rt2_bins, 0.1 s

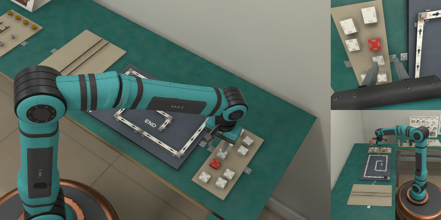R 415 -502 48, 0 1 -100, 15 99 1, 39. Camera -392 -541 1179, 60 18 -78, 36 -93 7

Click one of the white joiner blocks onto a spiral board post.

0 128 125 126 128 128 128 164
